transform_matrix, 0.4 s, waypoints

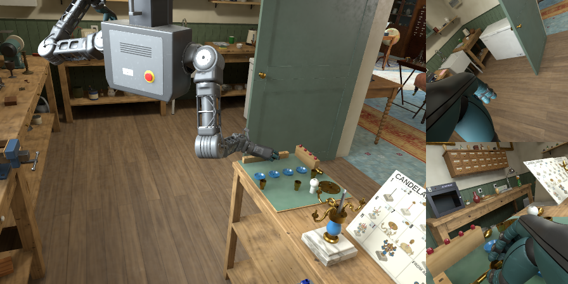R 367 -491 71, 72 -38 -58, -32 -92 20, 13, tips 14 31 124, 24 57 124, 7 61 125, -10 43 56. L 325 501 572, 0 0 -100, -100 0 0, 96, tips 15 12 123, 21 -106 124, 4 -106 125, -13 -107 122. Base. Camera -1062 -793 861, 81 37 -46, 44 -89 6
right matrix: 0.616 -0.324 0.718 0.367 -0.045 -0.924 -0.379 -0.491 0.787 0.201 -0.583 0.071; gripper: 0.013; thumb: 0.014 0.031 0.124; index: 0.024 0.057 0.124; middle: 0.007 0.061 0.125; ring: -0.010 0.043 0.056
left matrix: -0.001 -1.000 0.000 0.325 -1.000 0.001 0.001 0.501 -0.001 0.000 -1.000 0.572; gripper: 0.096; thumb: 0.015 0.012 0.123; index: 0.021 -0.106 0.124; middle: 0.004 -0.106 0.125; ring: -0.013 -0.107 0.122
base: 0.000 0.000 0.000

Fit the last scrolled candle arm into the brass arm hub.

right matrix: 0.861 -0.359 0.360 0.281 -0.164 -0.866 -0.472 -0.581 0.481 0.348 -0.805 0.113; gripper: 0.000; thumb: 0.017 0.049 0.118; index: 0.023 0.052 0.123; middle: 0.006 0.051 0.121
left matrix: 0.000 -1.000 0.000 0.325 -1.000 0.000 0.001 0.501 -0.001 0.000 -1.000 0.572
